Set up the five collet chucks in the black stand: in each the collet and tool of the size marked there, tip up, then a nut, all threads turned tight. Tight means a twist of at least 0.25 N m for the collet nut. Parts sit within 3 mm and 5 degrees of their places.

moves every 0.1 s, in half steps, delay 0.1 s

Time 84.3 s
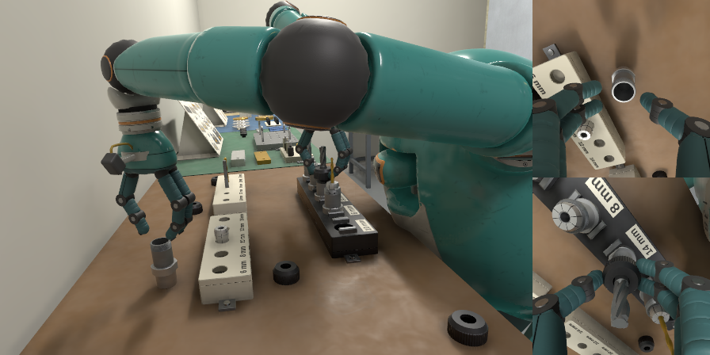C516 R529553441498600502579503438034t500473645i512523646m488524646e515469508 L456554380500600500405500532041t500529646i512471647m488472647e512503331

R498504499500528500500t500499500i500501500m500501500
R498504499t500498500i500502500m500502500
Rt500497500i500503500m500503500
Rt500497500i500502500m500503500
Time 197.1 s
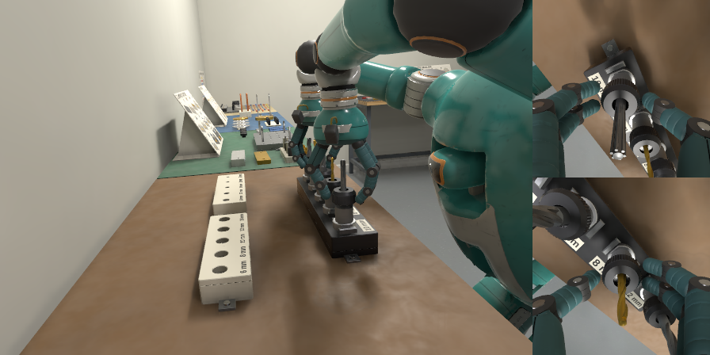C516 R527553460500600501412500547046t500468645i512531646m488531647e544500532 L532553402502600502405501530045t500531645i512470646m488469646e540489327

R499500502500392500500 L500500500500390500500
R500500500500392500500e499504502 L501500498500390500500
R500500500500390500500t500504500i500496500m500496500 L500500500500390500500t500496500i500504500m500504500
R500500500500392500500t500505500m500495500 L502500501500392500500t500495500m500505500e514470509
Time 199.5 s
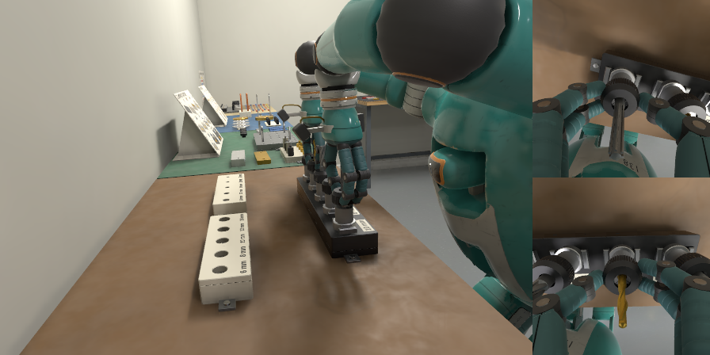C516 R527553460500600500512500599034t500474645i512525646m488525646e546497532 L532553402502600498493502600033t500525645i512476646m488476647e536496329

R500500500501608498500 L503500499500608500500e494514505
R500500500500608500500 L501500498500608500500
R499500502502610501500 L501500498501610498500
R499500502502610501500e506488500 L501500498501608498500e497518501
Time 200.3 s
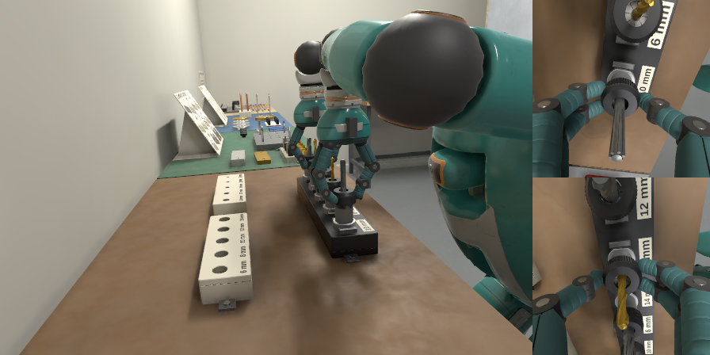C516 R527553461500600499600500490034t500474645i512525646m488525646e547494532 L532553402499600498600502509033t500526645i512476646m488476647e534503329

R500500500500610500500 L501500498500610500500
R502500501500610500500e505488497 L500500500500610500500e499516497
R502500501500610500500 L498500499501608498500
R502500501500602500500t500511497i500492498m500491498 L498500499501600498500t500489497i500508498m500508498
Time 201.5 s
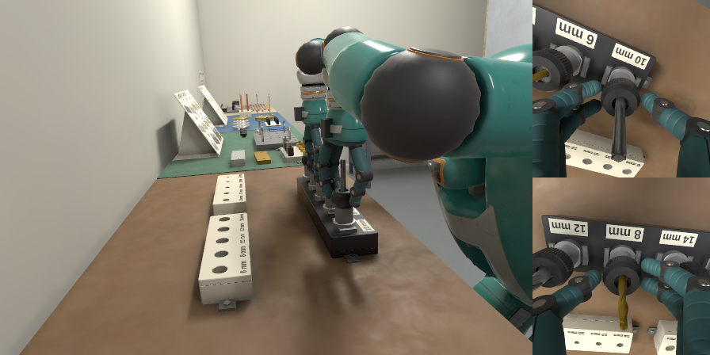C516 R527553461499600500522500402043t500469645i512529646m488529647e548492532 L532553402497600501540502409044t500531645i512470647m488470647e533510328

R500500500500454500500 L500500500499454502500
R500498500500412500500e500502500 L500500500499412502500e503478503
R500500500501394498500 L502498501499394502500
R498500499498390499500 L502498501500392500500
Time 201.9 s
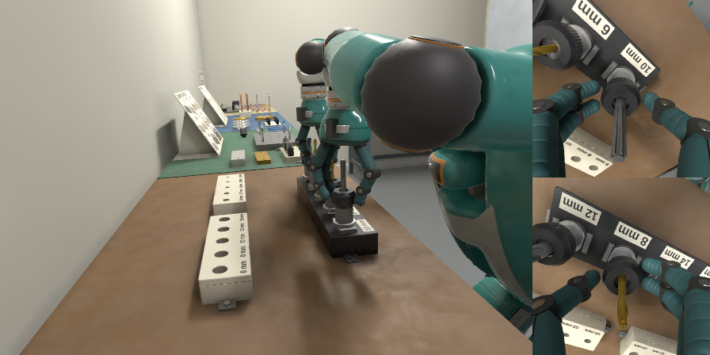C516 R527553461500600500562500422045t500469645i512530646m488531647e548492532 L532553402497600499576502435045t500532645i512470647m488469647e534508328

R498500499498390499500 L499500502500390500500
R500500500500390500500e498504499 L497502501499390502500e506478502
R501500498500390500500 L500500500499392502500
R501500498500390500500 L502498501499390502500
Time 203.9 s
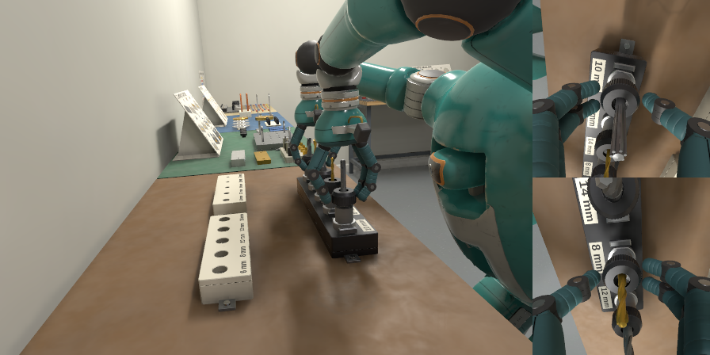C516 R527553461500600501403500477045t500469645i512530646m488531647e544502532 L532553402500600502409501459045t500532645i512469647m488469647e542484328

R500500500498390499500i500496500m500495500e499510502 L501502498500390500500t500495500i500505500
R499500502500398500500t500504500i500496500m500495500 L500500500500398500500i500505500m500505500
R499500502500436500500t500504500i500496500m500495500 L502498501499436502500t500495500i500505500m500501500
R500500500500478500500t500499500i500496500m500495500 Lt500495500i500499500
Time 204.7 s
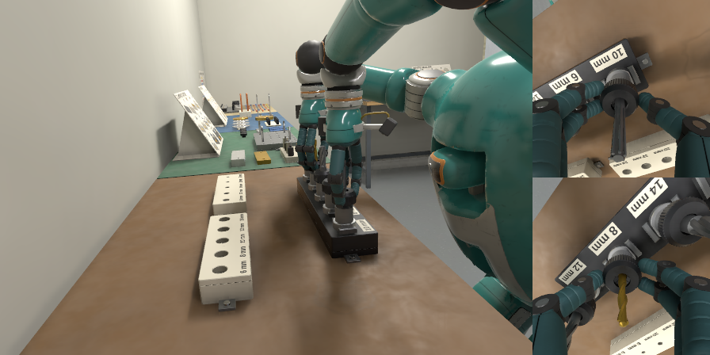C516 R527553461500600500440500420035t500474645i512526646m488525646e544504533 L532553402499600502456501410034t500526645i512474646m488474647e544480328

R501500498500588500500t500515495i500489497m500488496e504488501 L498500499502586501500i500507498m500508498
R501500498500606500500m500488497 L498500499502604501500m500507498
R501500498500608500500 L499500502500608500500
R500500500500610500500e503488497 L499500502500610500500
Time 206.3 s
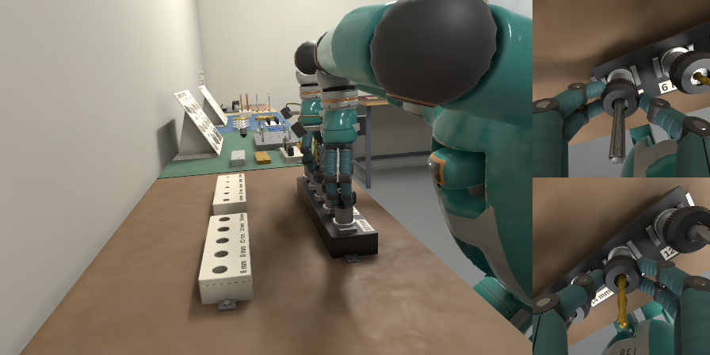C516 R527553460500600500559500581033t500475645i512525646m488524646e546497532 L532553402502600499543500590033t500526645i512476646m488475646e536499329

R499500502500610500500 L503500499500610500500
R499500502500608500500e506488500 L503500499500608500500
R499500502500608500500 L501500498501608498500
R501500503500608500500 L501500498501610498500t500488496i500508498m500509497
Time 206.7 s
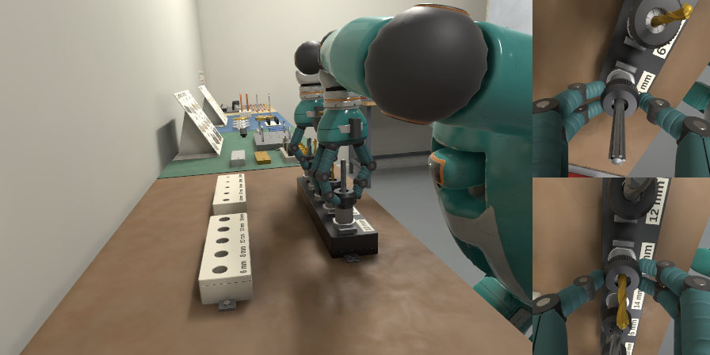C516 R527553460500600499600500500033t500475645i512525646m488524646e547494532 L532553402500600498598501519033t500526645i512476646m488475646e534503329

R501500503500608500500 L501500498500608500500t500490498i500507499m500508498
R501500503501608498500e503488497 L501500498500608500500i500506499m500507498e497512495
R502500501501610498500 L499500497501610498500t500490497i500507498m500508498
R502500501502610501500 L499500497501610498500m500507498
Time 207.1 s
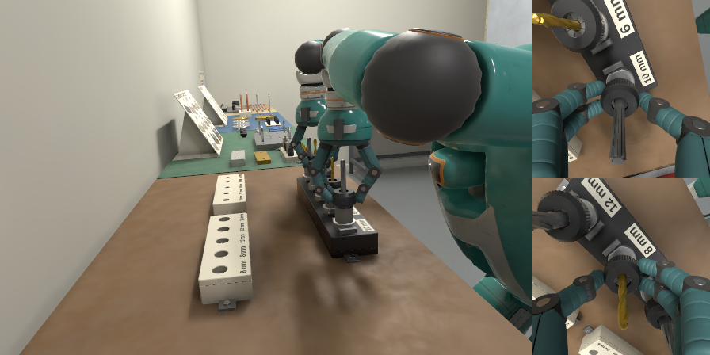C516 R527553461500600499568500427033t500475645i512525646m488524647e548492532 L532553402499600499580501440034t500526645i512475646m488475646e534507329

R502500501502602501500t500511497i500492498m500491498 L499500497500602500500t500492498i500506499m500506499
R500500500500566500500t500504499i500497499m500497499 L498500499500564500500t500497500i500502500m500502500
R500500500500528500500t500499500i500501500m500501500 L500500500500528500500t500501500i500499500m500499500
Rt500498500i500502500m500502500 L500500500t500502500i500498500m500498500
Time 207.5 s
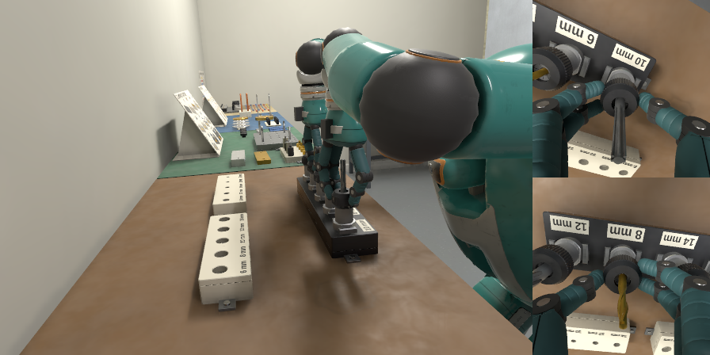C516 R527553461499600500524500403035t500474645i512526646m488525647e548492532 L532553402498600500542501409035t500526646i512474647m488475647e533510328

Rt500497500i500503500m500503500 Lt500503500i500497500m500497500
Rt500496500i500504500m500504500 Lt500504500i500496500m500496500
Li500497500
Rm500503500
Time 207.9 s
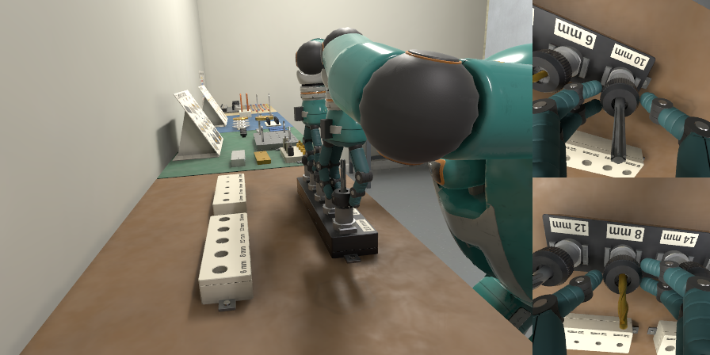C516 R527553461499600500523500403043t500470645i512530646m488529647e548492532 L532553402498600500540501408043t500531645i512470647m488470647e533511328

R500500500500494500500t500499500 L500500500500492500500i500499500
R500500500500454500500t500499500e504498501 L500500500500454500500t500501500e504488499
R500500500498412499500 L500500500500412500500
R500498500498394499500 L501498503499394502500
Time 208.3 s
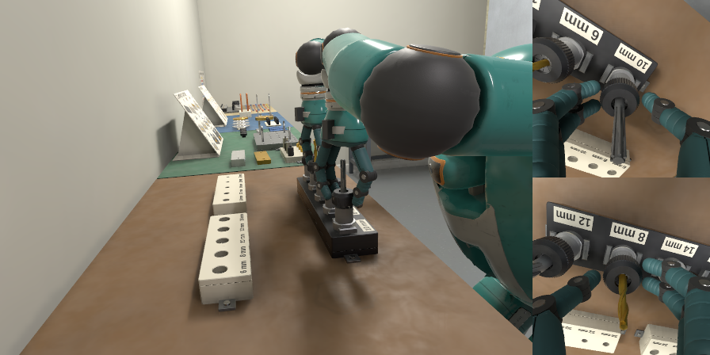C516 R527553461499600500546500411045t500469645i512531646m488531647e548492532 L532553402498600500561501421045t500532645i512470647m488470647e533510328

R500500500500392500500 L501500503499392502500e503476503
R501500498499390502500 L499500502500390500500
R501500498499390502500e499504502 L500500500500390500500
R500500500500390500500 L500500500500390500500
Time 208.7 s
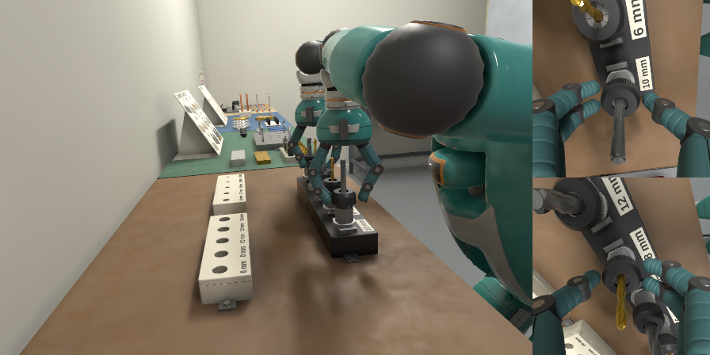C516 R527553460500600499596500474046t500468645i512531646m488531647e548494533 L532553402499600498600501492045t500532645i512470647m488469647e534505329

R500500500500392500500 L499500502499392502500
R501502498500390500500 L499500502499390502500
R501500498499390502500e498504499 L499500502499392502500e507478498
R500500500499390502500 L498500499500390500500
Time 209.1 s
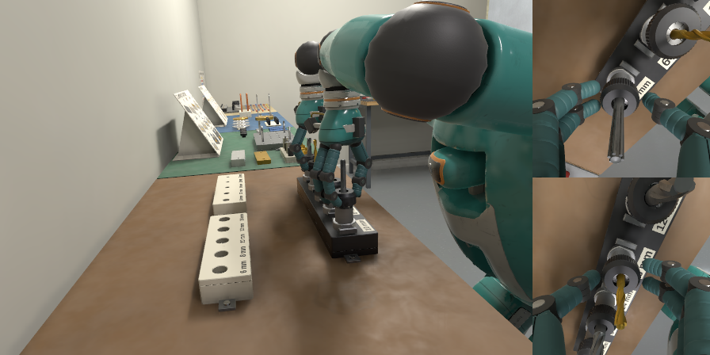C516 R527553460501600499584500554046t500468645i512531646m488531647e547496533 L532553402500600498573501568045t500532645i512470647m488469647e535502329

R502500501500392500500 L498498499500392500500
R500500500500392500500 L498500499499392502500e508480496
R500500500500390500500e496506499 L500500500499390502500
R502500501500390500500 L500500500500390500500
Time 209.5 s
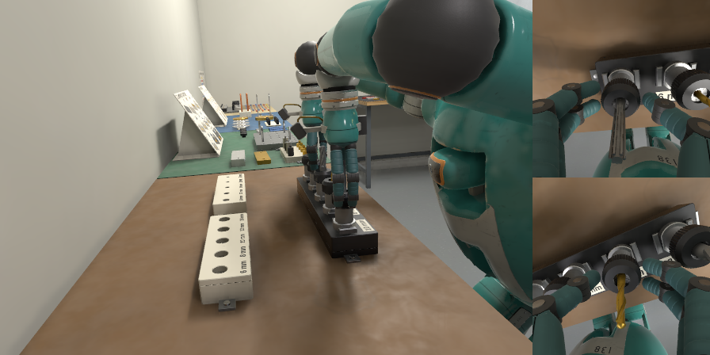C516 R527553460501600499517501598046t500468645i512531646m488531647e546497533 L532554402501600499499501600045t500532645i512470647m488469647e536497329

R502500501498392499500 L498500499500390500500
R500500500498390499500e497506501 L498500499499390502500e511474497
R500500500499390502500 L500498500499392502500
R500500500499390502500 L501500498500390500500
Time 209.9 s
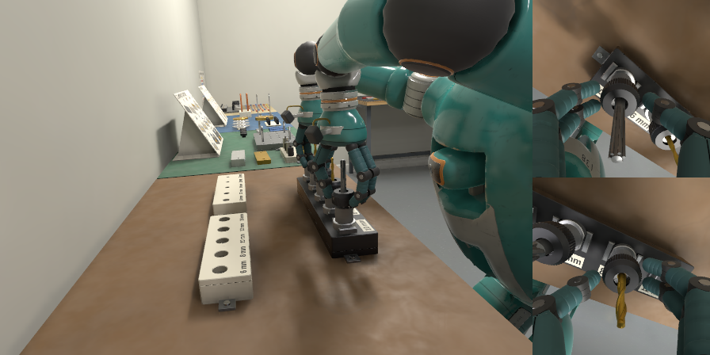C516 R528553460501600500431501572046t500468645i512531646m488531647e545499533 L532553402501600501419501558045t500532645i512470647m488469647e539491328

R500500500500392500500e494510498 L501502498500390500500
R500500500500390500500 L501500498500390500500
R500500500500390500500e496506499 L501498498500392500500
R499500502500392500500 L500500500499392502500e511474504
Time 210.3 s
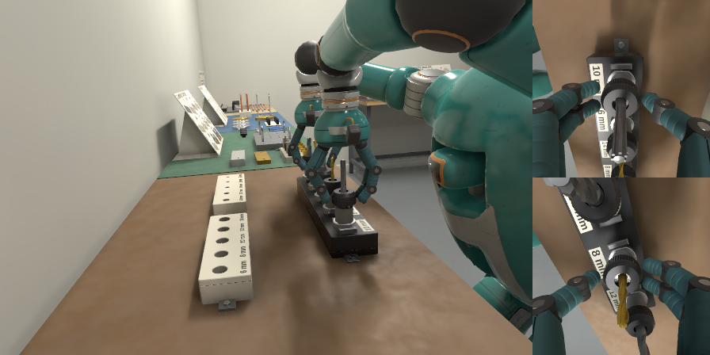C516 R528553460501600501400501497046t500468645i512531646m488531647e544501532 L532553402501600502402501479045t500532645i512470647m488469647e541487327

R499500502497390501500t500504500i500497500m500496500 L500500500497390501500t500496500i500504500m500505500
R500500500497390501500i500496500m500495500 L500500500500390500500t500495500i500505500
R500500500500400500500t500504500i500496500m500495500 L500500500500398500500t500495500i500505500m500505500e512474502
R500500500502436501500t500504500i500496500m500495500 L501500498500436500500t500495500i500505500m500505500
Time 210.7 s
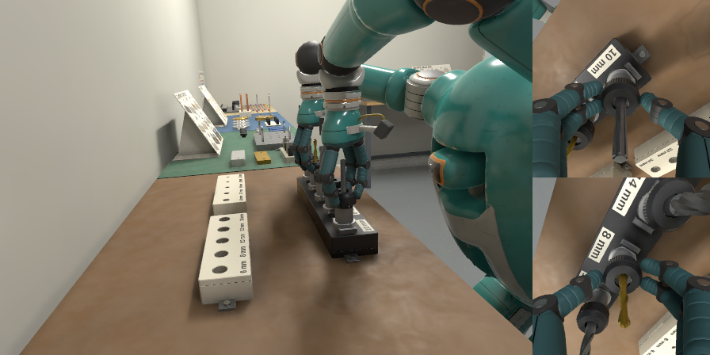C516 R528553461500600500427500432039t500472645i512528646m488527647e544503533 L532554402499600502441501419038t500528645i512473647m488473647e543483328

Rt500504501i500496501m500495500 Lt500499500i500501500m500502500
Rt500499500i500496500m500500499 Lt500494499i500504499m500505499
Rt500505498i500497499m500495498 L500500500500500500500t500488496i500508497m500509497
Rt500511496i500493497m500491497 Lt500484494i500512496m500512496
Ri500493498 Lt500485495i500511497
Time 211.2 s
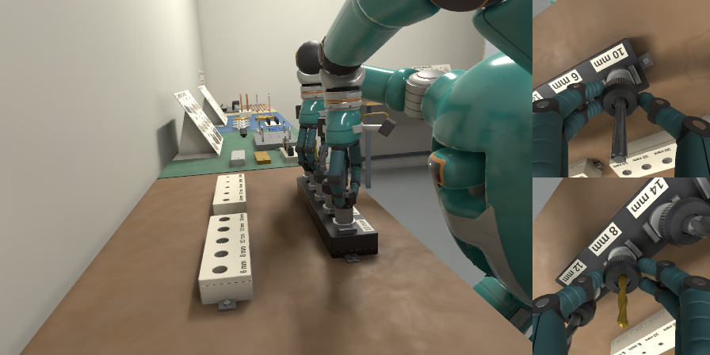C516 R527553461500600501440500420035t500473645i512525646m488526646e543504532 L532553402499600502457501410034t500526645i512475646m488475647e544480329

Lt500485495i500512497m500512496
R500500500500510500500m500491498 L500498500500510500500m500512497
R500500500500550500500e504490501 L500498500500550500500
R500500500500590500500 L500498500500590500500t500487496i500510497m500510497
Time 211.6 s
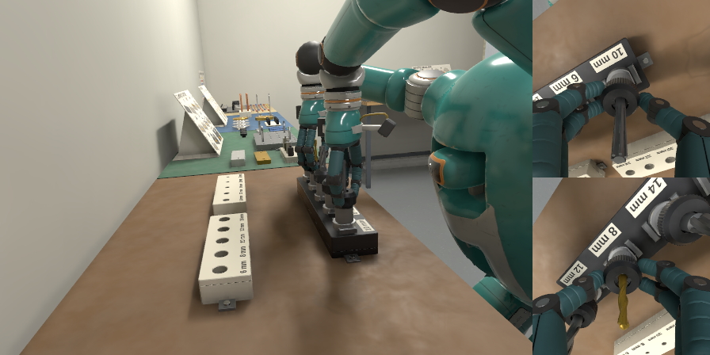C516 R527553461500600501434500425034t500474645i512525646m488525646e543504532 L532554402499600502449501414034t500526645i512475646m488475646e544480328

R501500498500606500500 L500500500501606498500t500489497i500509498m500508498
R501500498501608498500 L500500500501610498500
R500500500501608498500e504488499 L500498500500610500500m500509498e490522499
R500500500500610500500 L500500500500610500500
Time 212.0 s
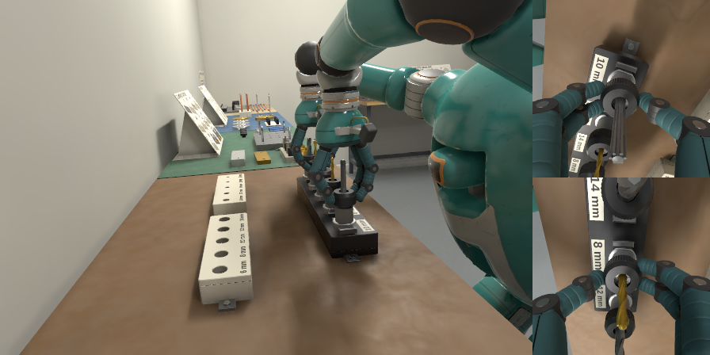C516 R527553460501600501400501494034t500474645i512525646m488525646e544502532 L531554402501600502403501476034t500526645i512474646m488475647e541486327

R500500500500610500500 L502500501500608500500e490520505
R500500500500608500500 L502500501501608498500
R500500500502610501500e504486499 L500500500501610498500t500487496i500510497m500510497
R500500500503608499500 L500500500500608500500t500485495i500511497m500511497e492516506
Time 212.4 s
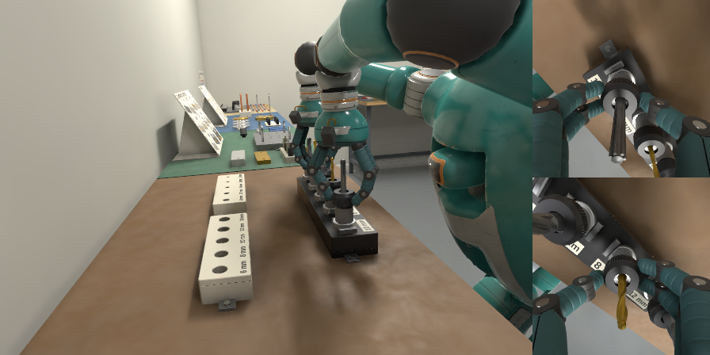C516 R527553460501600500428501570034t500474645i512525646m488525646e545500533 L532554402502600501417501555034t500526645i512475646m488475647e539491328

R500500500501610498500t500511497i500493498 L502500501500608500500t500484495i500512497m500512497
R500500500500610500500t500512497i500492498m500490498 L502500501500610500500
R500500500500608500500t500514496i500491498m500489498 L500498500501610498500t500487496i500510497m500510497
R499500502500608500500t500513496i500492498m500491498 L500500500501608498500t500489497i500508498m500508498e494516506
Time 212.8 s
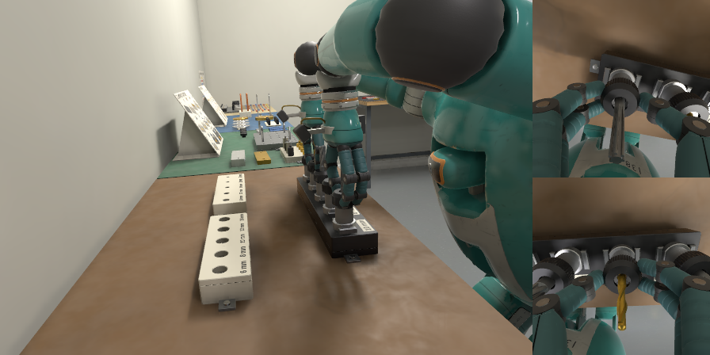C516 R527553460501600499504500600034t500474645i512525646m488525646e546498532 L532554402501600499485501599034t500526645i512475646m488476647e537495328

R499500502500608500500t500510497i500494498m500492498 L502500501500608500500
R499500502502610501500e506488502 L502498501500610500500t500488497i500509498m500509498
R499500502501610498500t500512497i500493498m500491498 L501500498501608498500t500489497i500509498m500508498
R499500502500610500500t500513496i500491498m500490497 L501500498501608498500
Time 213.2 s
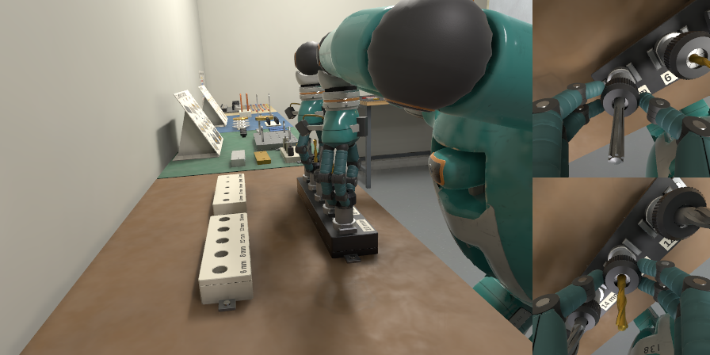C516 R527553460501600499582500557034t500474645i512524646m488525646e547496533 L532554402500600498570501571034t500526645i512475646m488476647e535501329

R501500503502608501500t500512497i500493498m500491498e504490499 L500500500500610500500i500508498e497516503
R501500503503608499500t500513496i500492498m500490498 L500500500500610500500
R500500500501610498500t500515495i500491497m500489497 L500500500500610500500
R500500500500610500500e504492501 L500500500501610498500
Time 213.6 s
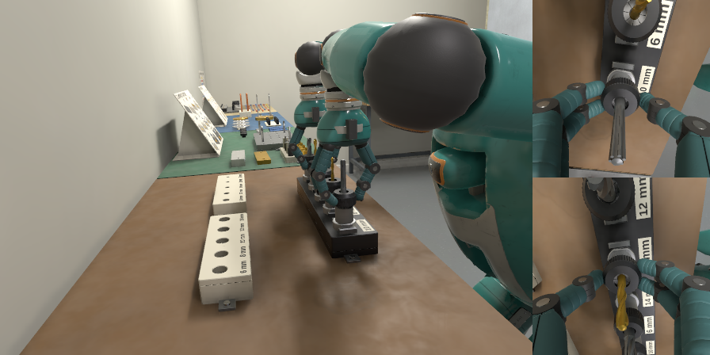C516 R527553460500600499597500478034t500474645i512524646m488525647e547494532 L532554402498600498600502496034t500526645i512475646m488476647e534505329

R501500503500610500500 L500500500501610498500
R501500503500608500500t500510497i500494498m500492498 L500500500500608500500e499512497
R502500501501608498500t500511497i500493498m500491498 L500500500500608500500
R502500501501600498500t500509498i500494499m500493499e501490496 L500500500501600498500t500492498i500506499m500506498
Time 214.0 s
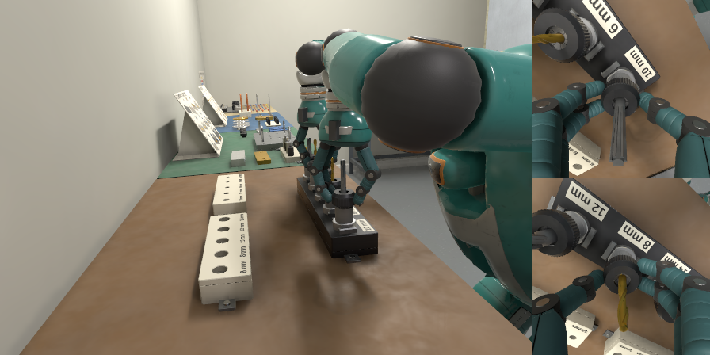C516 R527553461500600499550500413034t500474645i512525646m488525647e548493532 L532554402497600500565502424034t500526645i512475646m488476647e534509328

R502500501502562501500t500503500i500498500m500498500 L500500500499562497500t500498500i500502500m500502500
R502500501500526500500t500499500i500501500m500501500 L500500500500526500500t500501500i500499500m500499500
Rt500498500i500502500m500502500 Lt500502500i500498500m500498500
Rt500497500i500503500m500503500 Lt500503500i500497500m500496500
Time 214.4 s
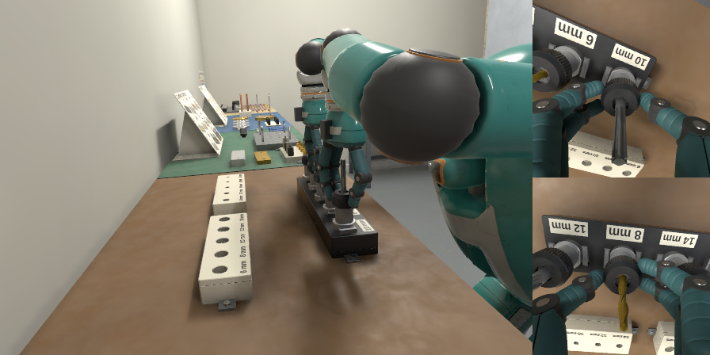C516 R527553461500600500522500403037t500473645i512526646m488527647e548491532 L532554402498600501540502408037t500528646i512473647m488474647e533510328

Rt500496500i500503500m500503500 Lt500504500i500496500m500496500
Rt500498500 Lm500495500
Rt500498500i500502500m500502500 Lm500497500
R500500500500486500500 L500500500500486500500
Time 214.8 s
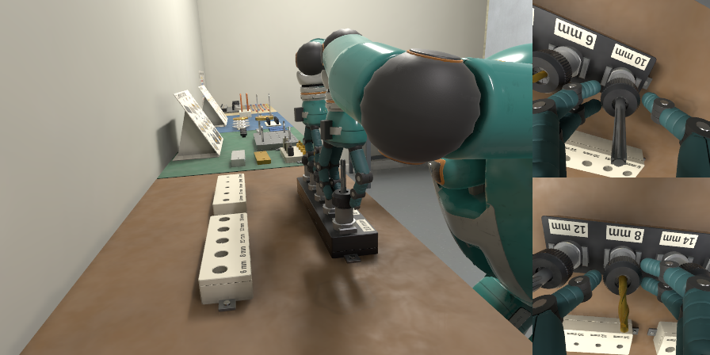C516 R527553461500600500522500403043t500470645i512529646m488530647e548492532 L532554402498600501540502408045t500532646i512470647m488469647e533510328

R498500499500446500500i500502500 L500500500499444502500
R498500499500408500500t500499500 L502500501499408502500
R500500500500392500500e496504499 L502498501500394500500e501478504
R500500500502390501500 L500498500500390500500
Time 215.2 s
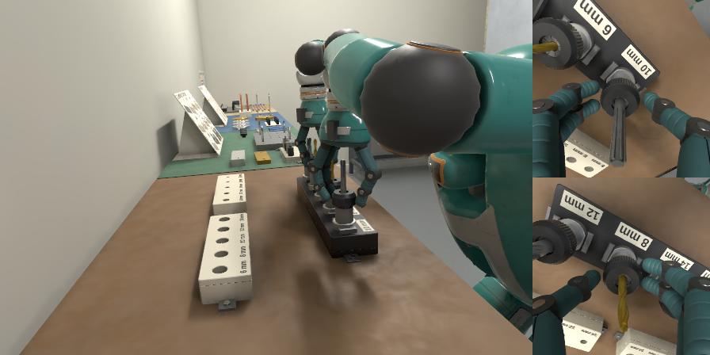C516 R527553461500600500566500425045t500469645i512531646m488530647e548493532 L532554402498600500579502438046t500532646i512469647m488469647e533509328

R498500499500392500500 L500500500499392502500
R498500499500390500500e496506499 L499500502499390502500e503478503
R500500500500390500500 L499500502499390502500
R501500498500392500500 L500500500499392502500
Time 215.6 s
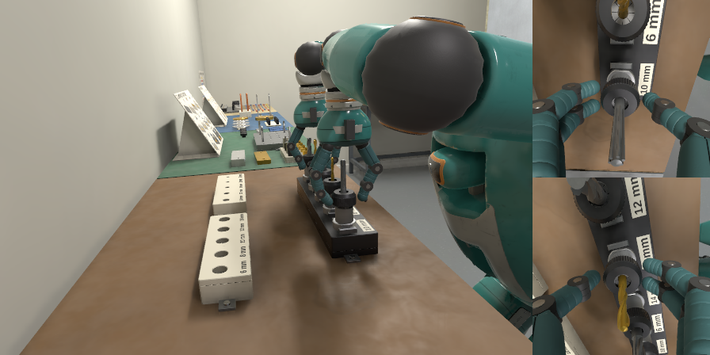C516 R527553461500600500600500498046t500468645i512531646m488530647e547494532 L532554402498600498599502517046t500532646i512469647m488469647e534504329

R501500498500392500500e496506499 L500502500500392500500e504482499
R500500500500390500500 L499498502500390500500
R500500500500390500500 L500500500499390502500
R500500500500390500500 L500500500499390502500
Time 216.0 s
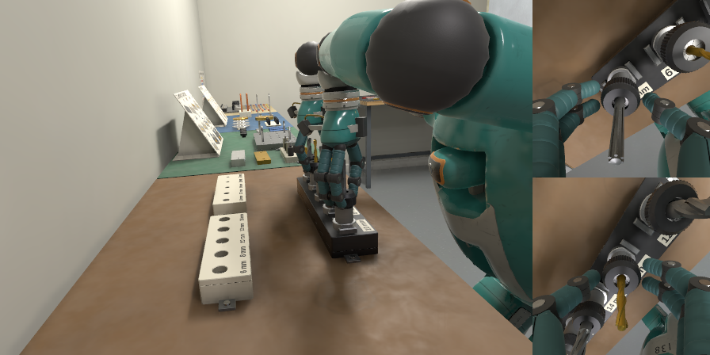C516 R527553460500600500561500579046t500468645i512531646m488530647e546496532 L532554402501600497545502589046t500532646i512469647m488469647e535499329

R501500498500390500500e498504499 L498500499499390502500e508478496
R501500498500390500500 L498500499499390502500
R502500501500392500500 L500498500499392502500
R502500501500392500500 L500498500499392502500
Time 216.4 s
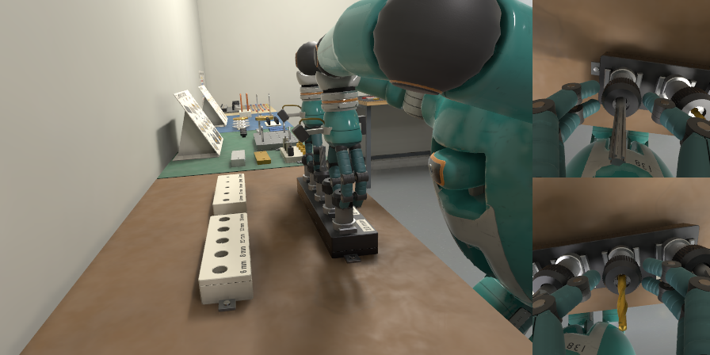C516 R527553460500600501482499598046t500468645i512531646m488530647e545498532 L532554402502600498464502593046t500532646i512469647m488469647e537495329

R500500500500390500500e498504499 L498500499499390502500e510476495
R500500500500390500500 L498500499499392502500
R502500501500392500500 L500500500499392502500
R502502501500392500500e497508501 L501502498500390500500e514474496
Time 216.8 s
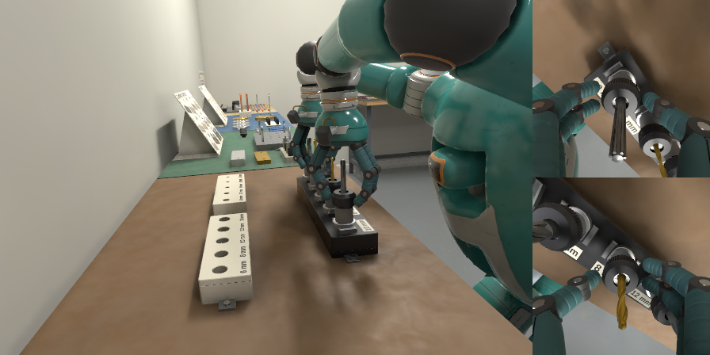C516 R527553460499600500421499561046t500468645i512531646m488530647e545499532 L532554402502600500411502546046t500532646i512469647m488469647e538491328

R500500500500392500500 L501500498499392502500
R500500500500390500500 L501500498499392502500
R499500502500392500500e499508502 L500500500499390502500
R499500502500390500500t500505500i500496500m500494499 L500500500499390502500t500495500i500505500m500506500
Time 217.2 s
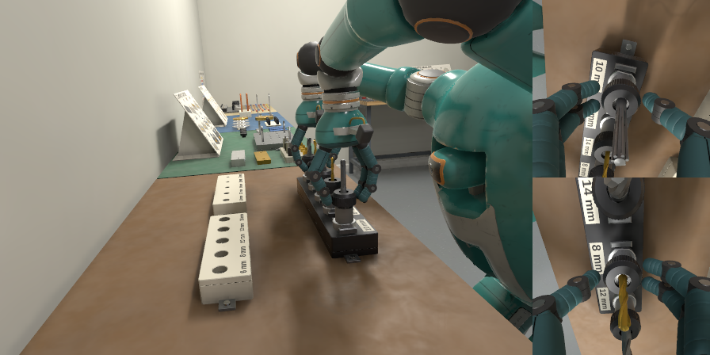C516 R528553460499600500401499483046t500468645i512531646m488530647e544502533 L532554402501600501406501465046t500532646i512469647m488469647e541486328

R499500502502390501500 L501500498499392502500
R500500500502404501500t500505500i500496500e496506499 L501500498502404501500t500494500i500505500m500506500
R498500499500446500500t500505500i500496500m500499500 L500498500502446501500t500494500i500505500m500506500
Rt500499500i500496500m500501500 L500498500500482500500t500499500i500506500m500501500
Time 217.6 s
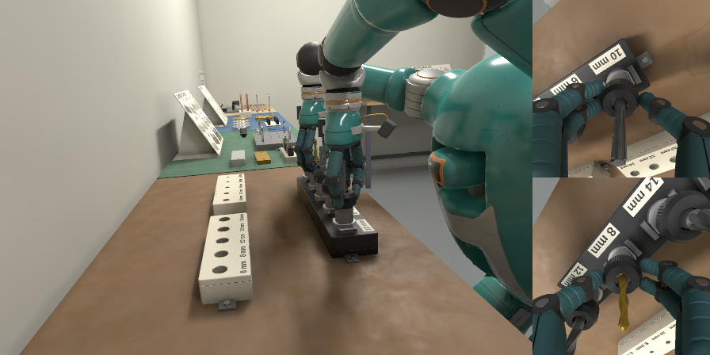C516 R527553461499600500440500420037t500473646i512527646m488526646e544503533 L532554402499600502456501410036t500527646i512474647m488473648e543481328

Ri500499500 L500500500t500495498i500503499m500505498
Rt500506498i500498499m500496499 Lt500489497i500507498m500510497
R500500500500512500500t500513496i500493498m500491498 L500500500500514500500t500483494i500511496m500514495
R500500500500550500500t500515496i500491498m500490498 L500500500500552500500t500478492i500516495m500518494
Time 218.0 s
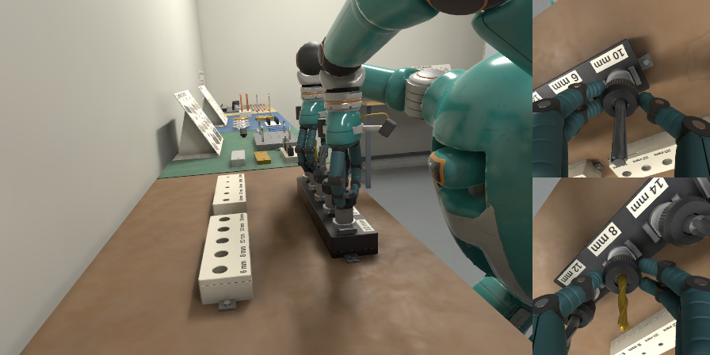C516 R527554461499600500439500420036t500473645i512526646m488526646e544503533 L532554402499600502456501410034t500526646i512475647m488474647e543481328

R501500498500586500500 L500500500500586500500m500518494
R501500498500600500500t500516495i500489497m500488497e503488499 L500498500501600498500t500477491i500517494m500519494e492518498
R500500500500600500500t500518494i500488496m500487496 L499500502501602498500
R500498500500600500500t500520493i500487496m500485496 L499500502500602500500m500520494
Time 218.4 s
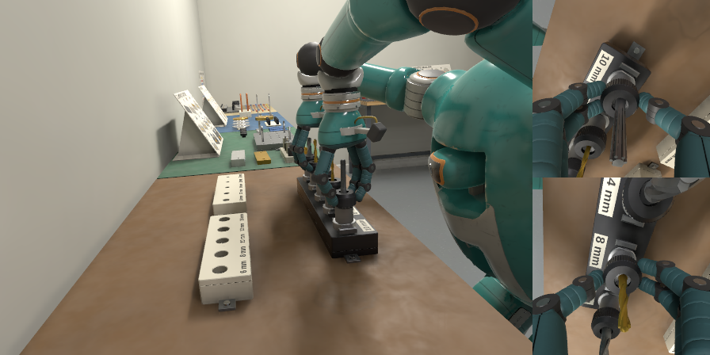C516 R528554461499600500402499480034t500474645i512525646m488525646e544502533 L532554402501600502407501463032t500525645i512476646m488475647e541486328

R498500499500600500500i500486496 L502498501500604500500t500475490i500518494m500521493
R498500499500600500500e503488499 L502498501501604498500e491518501
R498498499500602500500t500522492i500485496m500484495 L502500501501602498500
R500500500500602500500t500524490i500484495m500482494 L502500501501602498500
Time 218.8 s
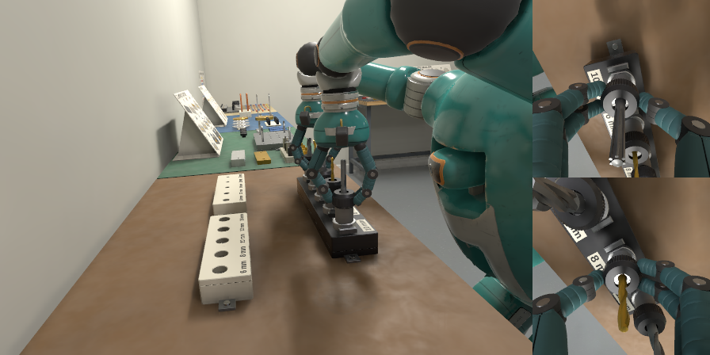C516 R527554460500600501416500554034t500474645i512524646m488525646e545500532 L532554402502600501408501539032t500525645i512476646m488475647e539491328

R500500500500600500500 L502498501501602498500
R499500502500600500500i500483495e504488499 L502500501501602498500e494516506
R499500502500600500500t500524491 L502500501500602500500
R499498502500600500500 L504498499500602500500
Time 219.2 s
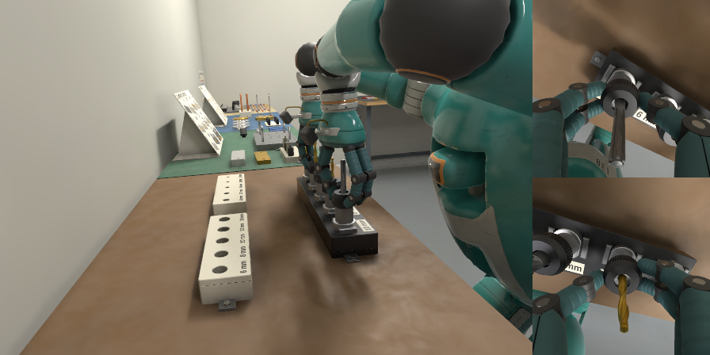C516 R527554460500600500477500597033t500475645i512524646m488525646e545498532 L532554402501600500462501593032t500525645i512476646m488475647e537495328

R499500502500600500500 L504498499499602497500
R499500502500600500500e505488497 L503500499499602497500
R499500502500600500500 L503500499500602500500e495512503
R499500502500602500500 L503500499500602500500
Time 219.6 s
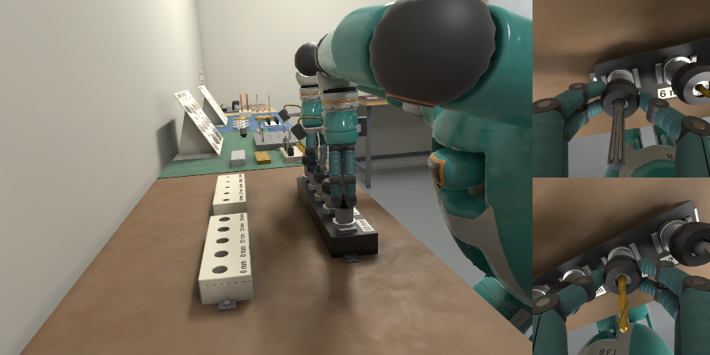C516 R527554460501600500550500586033t500475645i512524646m488525646e546496532 L532554402501600499538501592032t500525645i512476646m488475647e536499329

R499500502500600500500 L503500499498602499500
R499500502500600500500 L501500496498602499500
R499500502500600500500e504490499 L501500496501602498500e496514499
R499500502501600498500 L501500498501602498500
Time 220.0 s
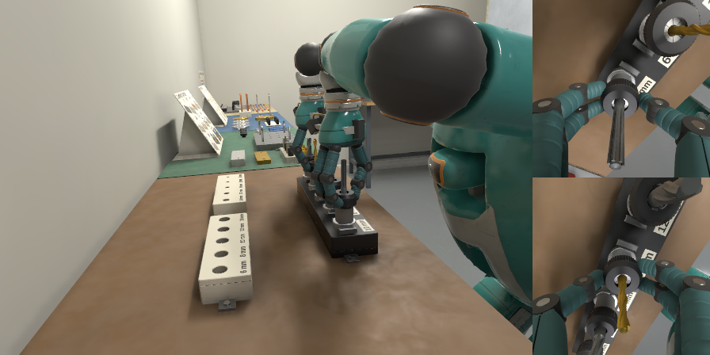C516 R527554460500600499593500537033t500475645i512524646m488525646e547496533 L532554402499600498588502548032t500525645i512476646m488475647e535502329

R502500501500594500500 L501500498500596500500
R502500501500570500500 L501500498500570500500
R500500500500546500500 L501498498498548499500
R500500500500538500500 L501498498498540499500
